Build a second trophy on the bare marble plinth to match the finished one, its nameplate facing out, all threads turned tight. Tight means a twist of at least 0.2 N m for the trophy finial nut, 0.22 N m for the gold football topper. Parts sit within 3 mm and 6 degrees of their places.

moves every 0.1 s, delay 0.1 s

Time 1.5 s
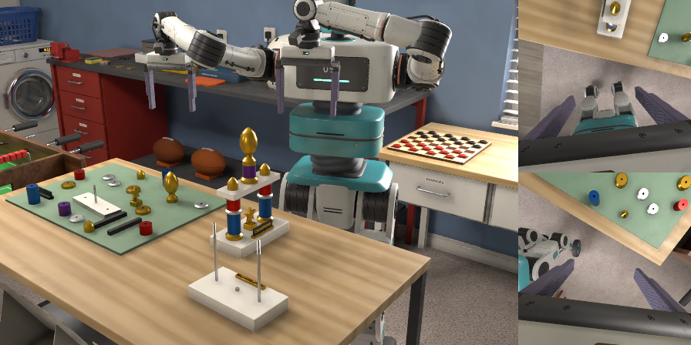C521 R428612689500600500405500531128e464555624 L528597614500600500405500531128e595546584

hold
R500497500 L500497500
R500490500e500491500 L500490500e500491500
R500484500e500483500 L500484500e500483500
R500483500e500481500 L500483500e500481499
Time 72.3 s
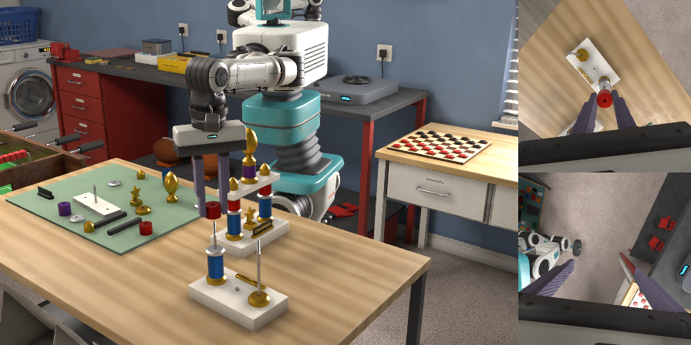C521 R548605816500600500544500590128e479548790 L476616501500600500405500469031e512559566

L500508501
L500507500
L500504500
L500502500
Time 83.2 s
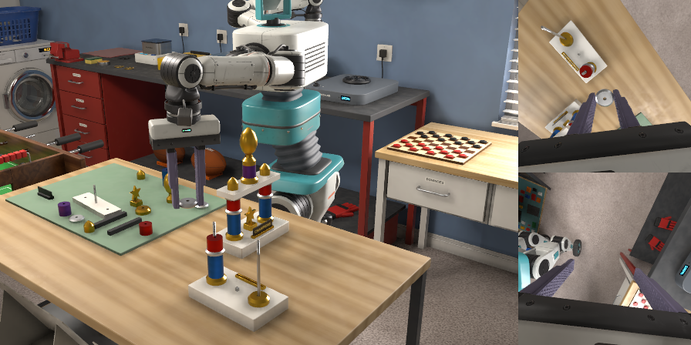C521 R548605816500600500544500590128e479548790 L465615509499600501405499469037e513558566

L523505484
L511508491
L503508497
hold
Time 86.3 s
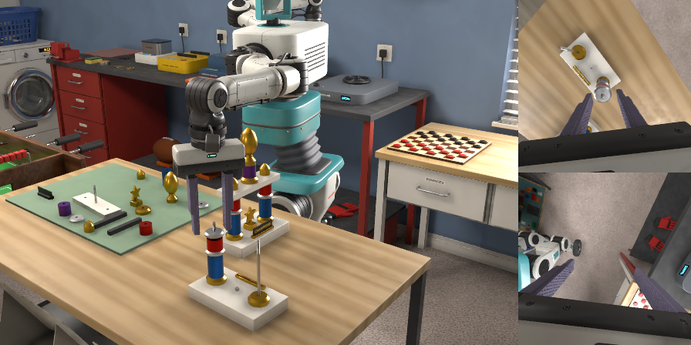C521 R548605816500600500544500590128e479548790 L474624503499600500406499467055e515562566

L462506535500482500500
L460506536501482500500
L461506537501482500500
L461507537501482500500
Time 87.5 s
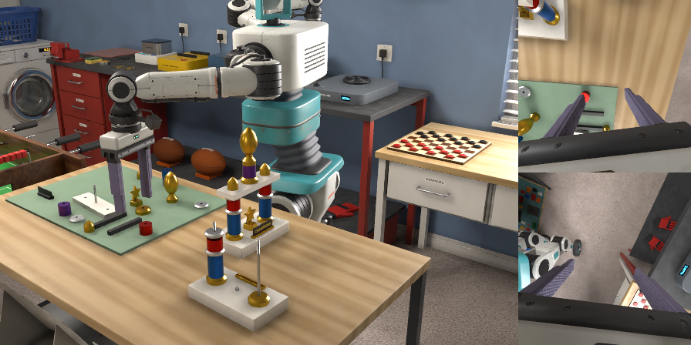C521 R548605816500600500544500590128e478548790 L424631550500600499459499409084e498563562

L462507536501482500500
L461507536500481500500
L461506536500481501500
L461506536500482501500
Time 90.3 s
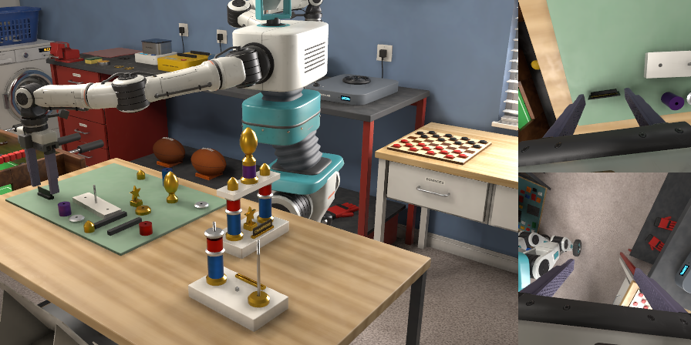C521 R548605816500600500544500590128e479548790 L345653625500600500578500437084e417580605

L500505500
hold
hold
L500500500500500500495
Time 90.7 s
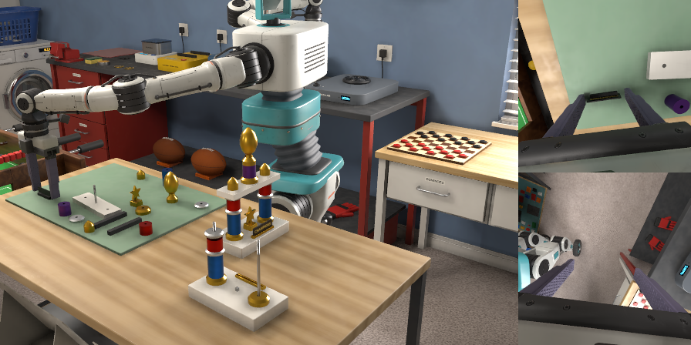C521 R548605816500600500544500590128e479548790 L345656625500600500578500437084e417581605

hold
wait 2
L500499500500500500495
L500499500500500500495
L500500500500500500495
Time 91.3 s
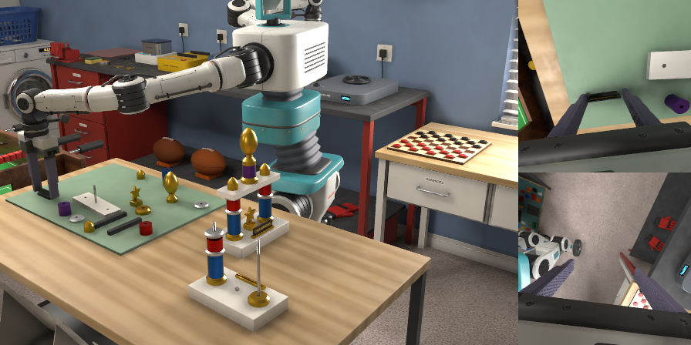C521 R548605816500600500544500590128e479548790 L345656625500600500578500437076e417581605

L500500500500500500495
L500500500500500500495
hold
hold
L500500500500500500495
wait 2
L502490498500500500504
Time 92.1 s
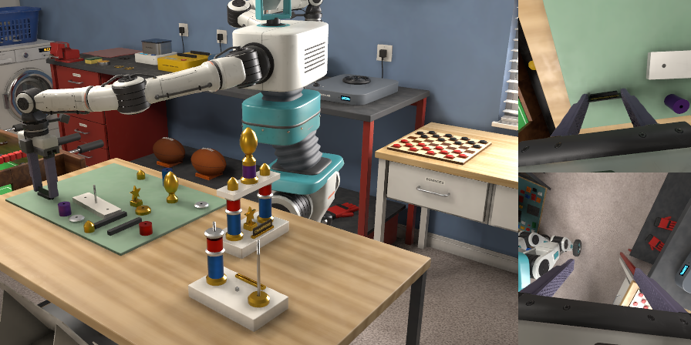C521 R548605816500600500544500590128e479548790 L345656625500600500578500437069e417581605

L505480495
L517478484500501501500
L529481472
L535484465501501500500
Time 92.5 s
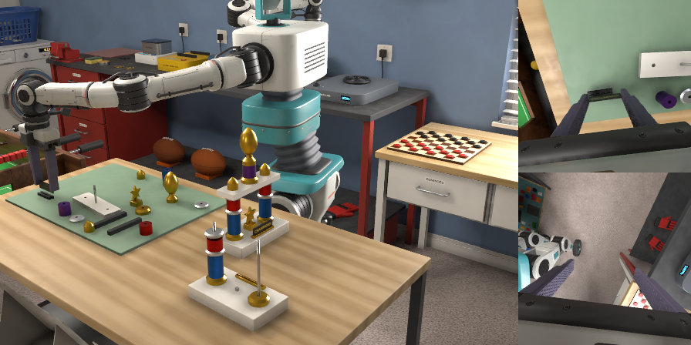C521 R548605816500600500544500590128e479548790 L348649622499600499578500437069e420578599

L537486465
L538487465501501499500
L538488465
L538488465501501500500
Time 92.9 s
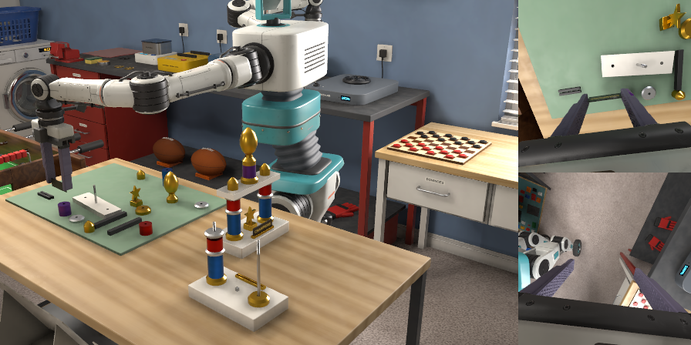C521 R548605816500600500544500590128e479548790 L364643606498600500577501436069e435574580

L537487464
L537487464
L537487465501501499500
L537487465501501500500e542492484
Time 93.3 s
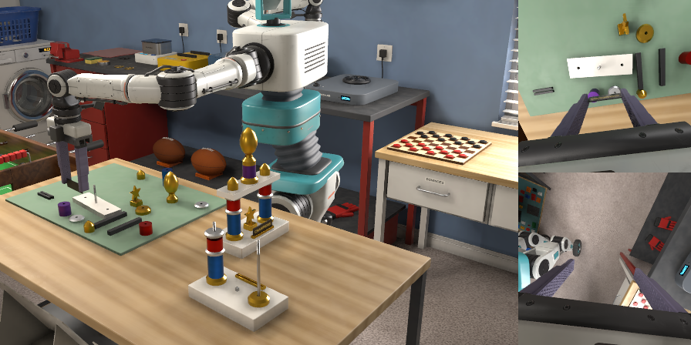C521 R548605816500600500544500590128e479548790 L380637591497600501576503435069e453569568

L537487465
L537487465501501500500
L537488465
L537488465e539495496
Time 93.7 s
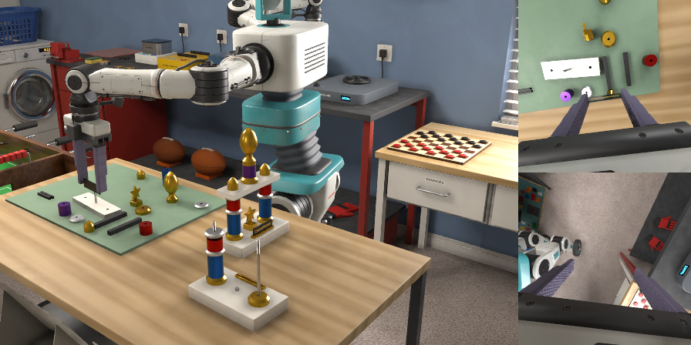C521 R548605816500600500544500590128e479548790 L396631575496600502575504434069e473565562

L536487465500501500500e537499498
L536487465
L537487465
L536487465501500500500
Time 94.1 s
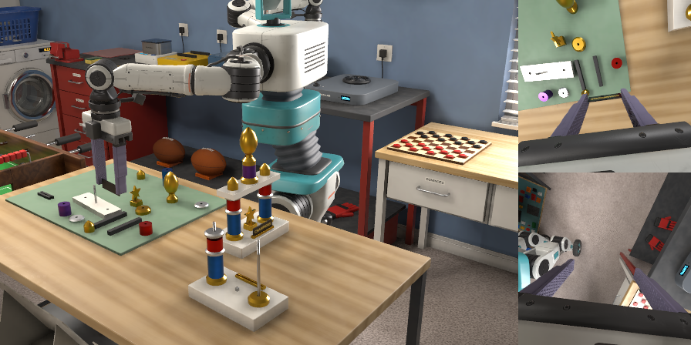C521 R548605816500600500544500590128e479548790 L412626560496600503574505433069e490563561

L536487465501501500500e527498504
L536487465e526500505
L537487465500501500500e522498505
L537487465e519498505
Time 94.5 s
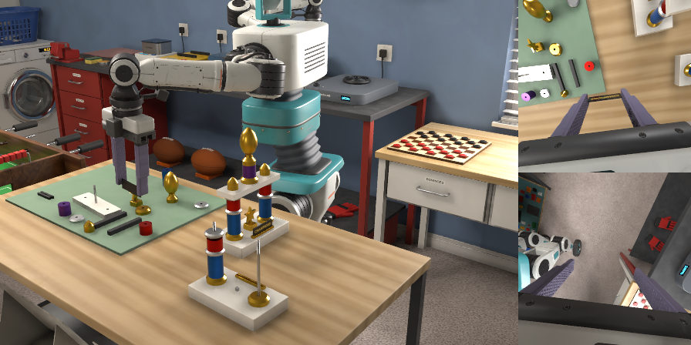C521 R548605816500600500544500590128e479548790 L428620544495600504573506432069e503562563

L536487465500500500500
L536488465500501500500
L536487465500501501500
L536487466
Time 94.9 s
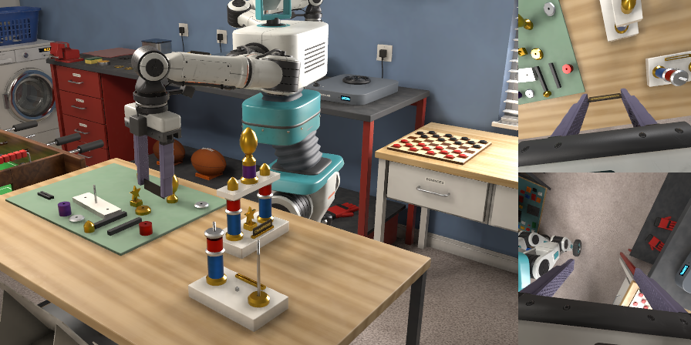C521 R548605816500600500544500590128e479548790 L444614529495600505572507431069e510561565

L535488467500501500500e503496502
L528491473e498496500
L518494482e498497500
L509496491
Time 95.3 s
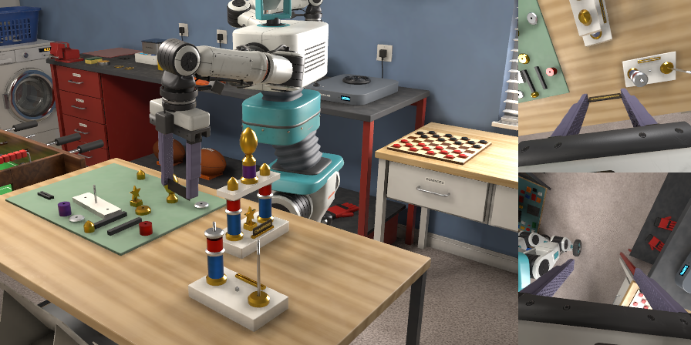C521 R548605816500600500544500590128e479548790 L459609515493600506571509431069e512558566

hold
hold
hold
B496500501
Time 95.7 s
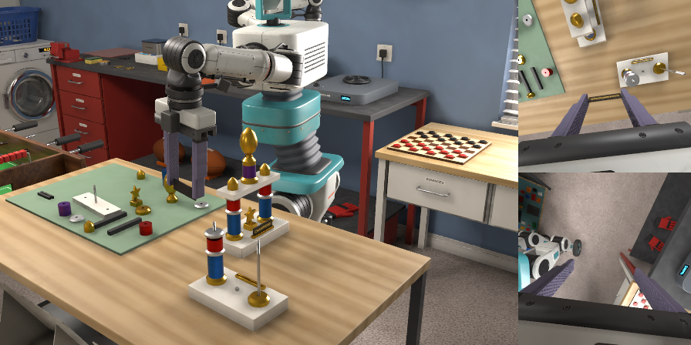C521 R548605816500600500544500590128e479548790 L461608513494600506572508431069e511558566

B483500504
B467500508
B455500511
B452499512
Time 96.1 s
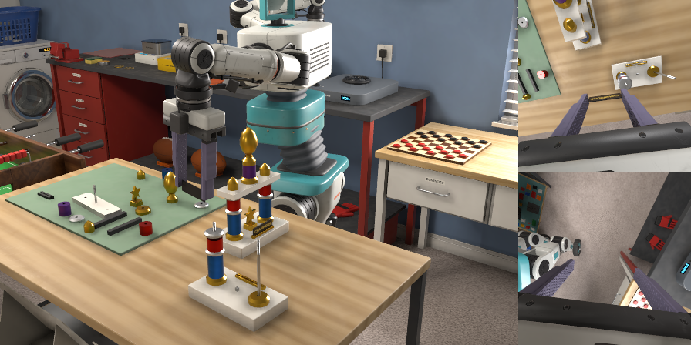C521 R552605814501600500543500590128e484548786 L469608509495600505572507431069e519558562

B457499511
B469500507
L498500501 B486500503
hold
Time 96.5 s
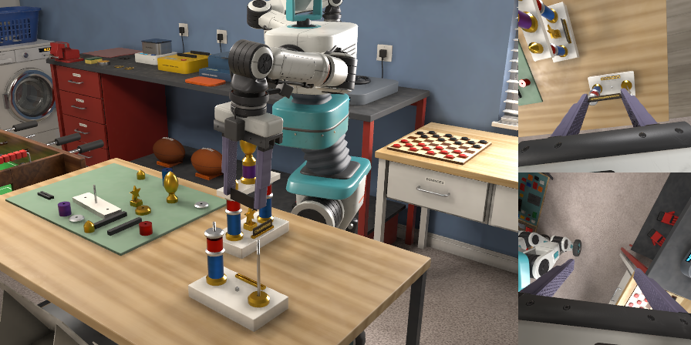C521 R566605806500600500540500592128e497548777 L492608499493600506575509434069e540558555

hold
hold
hold
hold
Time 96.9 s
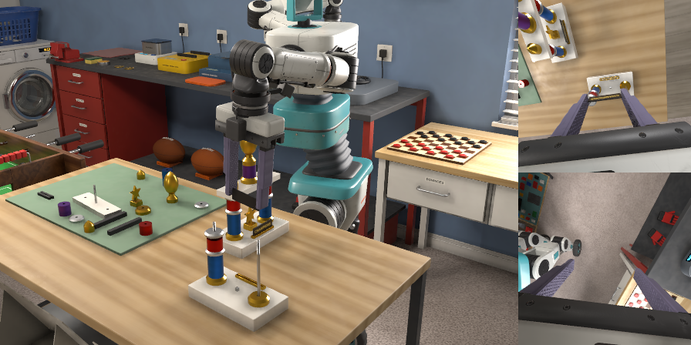C521 R566605806500600500540500592128e497548777 L492608500494600505575508434069e540558554

hold
hold
hold
L501511500
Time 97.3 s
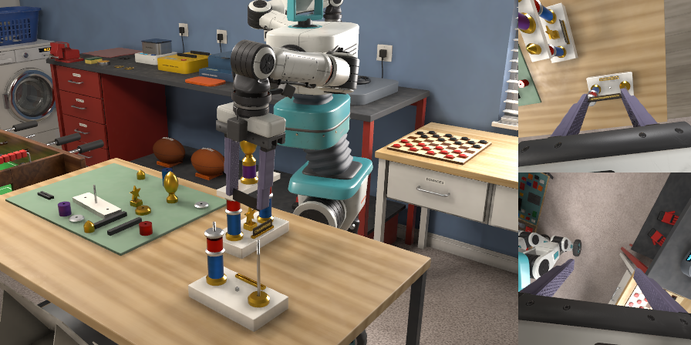C521 R566605806500600500540500592128e497548777 L492608499494600505575508434069e540558554

L501523500
L501537499
L501547499
L500553500
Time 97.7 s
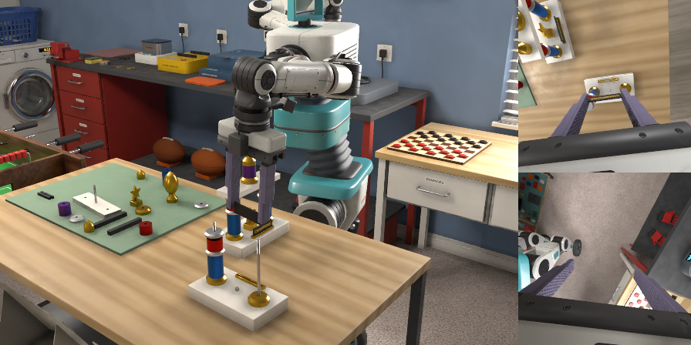C521 R566605806500600500540500592128e498548777 L493618499494600505575508434069e542562554

Re500500500 L500552500e503527501
L500544500
L499535500
L500522500
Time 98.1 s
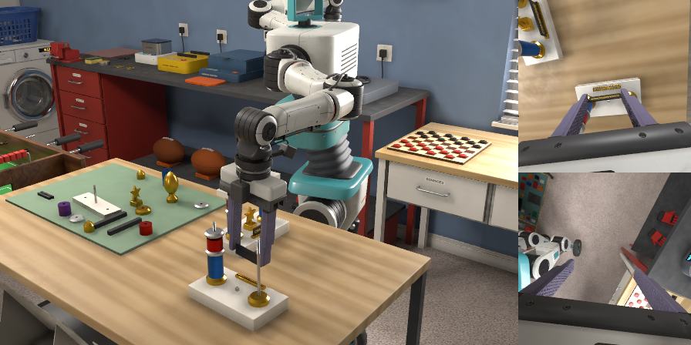C521 R566605806500600500540500592128e498548777 L493640499494600506575508434069e543573555

L500511500
hold
hold
hold
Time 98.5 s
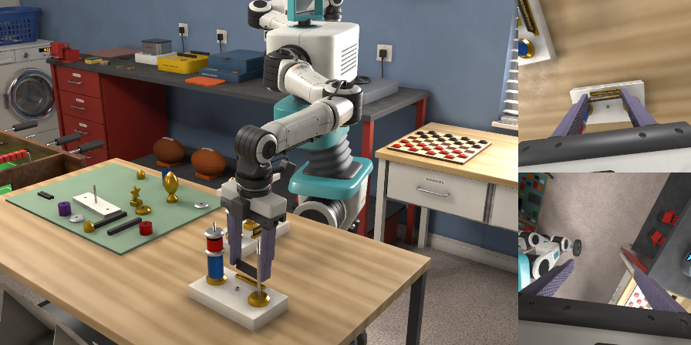C521 R566605806500600500540500592128e498548777 L493646499494600505575508434069e543575555

L500500500
hold
L501502501
L501503502
L501502502
hold
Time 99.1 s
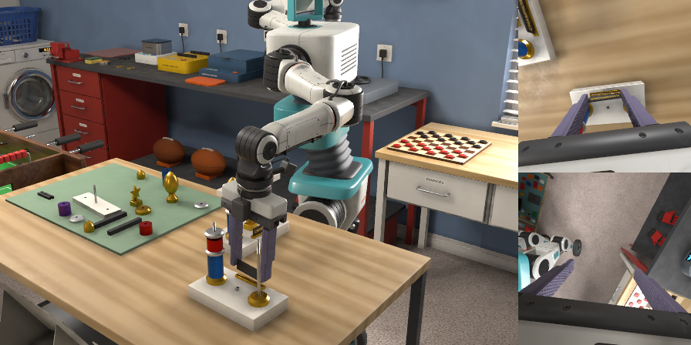C521 R566605806500600500540500592128e498548777 L493647500494600505575508434069e544576555

hold
hold
L500502500
L500504500500499500500
L500504500
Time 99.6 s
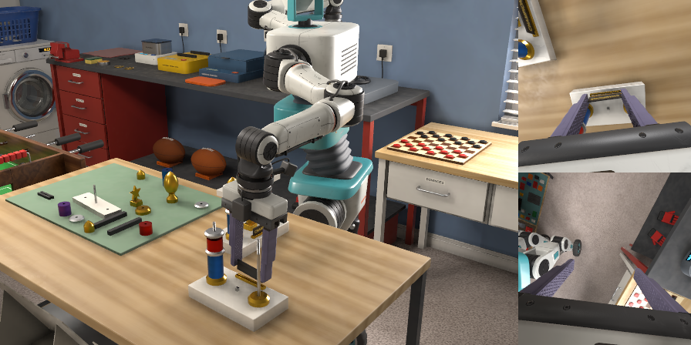C521 R566605806500600500540500592128e498548777 L493647500494600505575508434069e544576555

L500503500
L500502500
L499501499
hold
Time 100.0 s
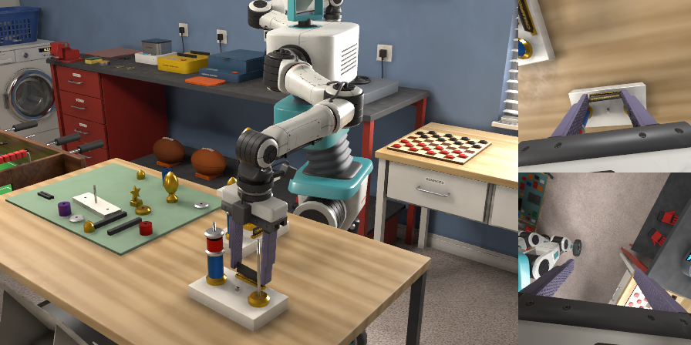C521 R566605806500600500540500592128e498548777 L493648500494600505575508435069e544576555

L499501498
hold
L500500498
L500501498498501499500
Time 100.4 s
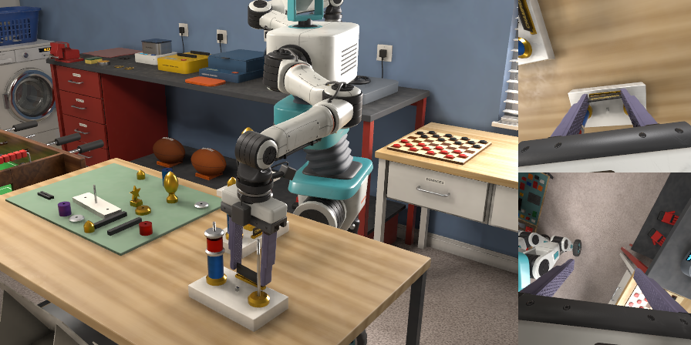C521 R566605806500600500540500592128e498548777 L493649500494600506575508435069e543576555

L501502499498501498500
L501503499497500498500
L500503500497500498500
L500503500497500497500
